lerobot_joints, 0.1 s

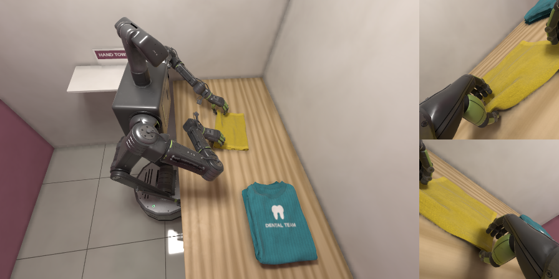R joints 58 9 -110 113 2 -105 113, 361 39 36, 28 2 -96, 96 -5 28, 42, tips 15 18 124, 21 75 125, 4 75 125, -12 76 122, -28 78 109. L joints -6 68 -32 123 4 -33 61, 397 269 36, 26 -10 -96, -93 24 -28, 42, tips 15 -18 124, 21 -76 125, 4 -76 125, -13 -76 122, -27 -78 109. Torso joints 460. Base. Camera 233 -625 1020, 7 56 -82, 100 -2 7
{"right_j1.pos": 57.6, "right_j2.pos": 8.5, "right_j3.pos": -109.8, "right_j4.pos": 113.2, "right_j5.pos": 1.6, "right_j6.pos": -104.6, "right_j7.pos": 113.1, "right_grip.pos": 44, "right_thumb_x.pos": 15.2, "right_thumb_y.pos": 18.0, "right_thumb_z.pos": 124.4, "right_index_x.pos": 21.0, "right_index_y.pos": 75.3, "right_index_z.pos": 125.2, "right_middle_x.pos": 3.7, "right_middle_y.pos": 75.4, "right_middle_z.pos": 125.5, "right_ring_x.pos": -12.2, "right_ring_y.pos": 75.9, "right_ring_z.pos": 121.6, "right_little_x.pos": -27.6, "right_little_y.pos": 77.6, "right_little_z.pos": 109.4, "left_j1.pos": -6.0, "left_j2.pos": 68.0, "left_j3.pos": -32.1, "left_j4.pos": 123.3, "left_j5.pos": 3.5, "left_j6.pos": -32.9, "left_j7.pos": 60.7, "left_grip.pos": 44, "left_thumb_x.pos": 15.5, "left_thumb_y.pos": -18.3, "left_thumb_z.pos": 124.3, "left_index_x.pos": 20.9, "left_index_y.pos": -75.6, "left_index_z.pos": 124.9, "left_middle_x.pos": 3.9, "left_middle_y.pos": -75.7, "left_middle_z.pos": 125.1, "left_ring_x.pos": -12.5, "left_ring_y.pos": -75.9, "left_ring_z.pos": 121.9, "left_little_x.pos": -27.3, "left_little_y.pos": -78.0, "left_little_z.pos": 109.3, "t1.pos": 460.3, "forward.pos": 0.0, "left.pos": 0.0, "turn_left.pos": 0.0}

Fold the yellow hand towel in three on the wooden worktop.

{"right_j1.pos": 57.8, "right_j2.pos": 9.3, "right_j3.pos": -107.8, "right_j4.pos": 114.5, "right_j5.pos": 4.6, "right_j6.pos": -103.7, "right_j7.pos": 111.7, "right_grip.pos": 44, "right_thumb_x.pos": 15.1, "right_thumb_y.pos": 17.6, "right_thumb_z.pos": 124.4, "right_index_x.pos": 21.1, "right_index_y.pos": 75.5, "right_index_z.pos": 125.3, "right_middle_x.pos": 3.7, "right_middle_y.pos": 75.4, "right_middle_z.pos": 125.5, "right_ring_x.pos": -12.1, "right_ring_y.pos": 75.9, "right_ring_z.pos": 121.6, "right_little_x.pos": -28.2, "right_little_y.pos": 78.1, "right_little_z.pos": 109.0, "left_j1.pos": -3.1, "left_j2.pos": 69.4, "left_j3.pos": -34.0, "left_j4.pos": 124.7, "left_j5.pos": 8.5, "left_j6.pos": -36.0, "left_j7.pos": 59.0, "left_grip.pos": 44, "left_thumb_x.pos": 15.3, "left_thumb_y.pos": -17.7, "left_thumb_z.pos": 124.3, "left_index_x.pos": 21.0, "left_index_y.pos": -76.0, "left_index_z.pos": 125.1, "left_middle_x.pos": 3.8, "left_middle_y.pos": -75.7, "left_middle_z.pos": 125.1, "left_ring_x.pos": -12.6, "left_ring_y.pos": -75.9, "left_ring_z.pos": 121.8, "left_little_x.pos": -27.1, "left_little_y.pos": -77.8, "left_little_z.pos": 109.2, "t1.pos": 460.4, "forward.pos": -0.1, "left.pos": 0.0, "turn_left.pos": 0.0}
